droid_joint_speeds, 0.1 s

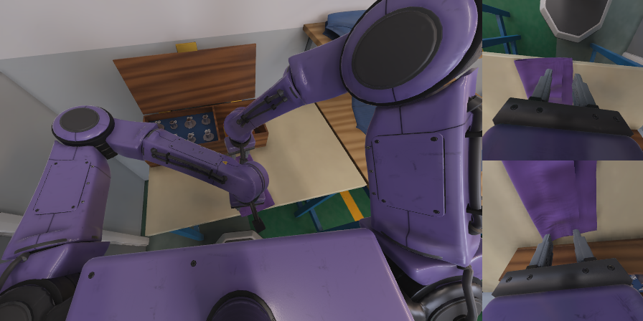R joints 140 -9 30 107 -21 -35 51, 452 -33 60, 12 1 -99, -21 98 -1, 41. L joints 95 11 77 125 -66 -92 143, 256 -36 60, 0 0 -100, -4 100 0, 41. Torso joints 699. Base. Head -6 60. Camera 116 -7 607, 49 -5 -87, -10 -100 0

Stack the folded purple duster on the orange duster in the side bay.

[0.01, 0.14, 0.01, 0.07, -0.12, 0.00, -0.23, 0.56, -0.01, 0.04, 0.00, -0.01, 0.00, -0.02, -0.21, 0.57, 0.000, 0.000, 0.000, 0.00, 0.00, 0.00]
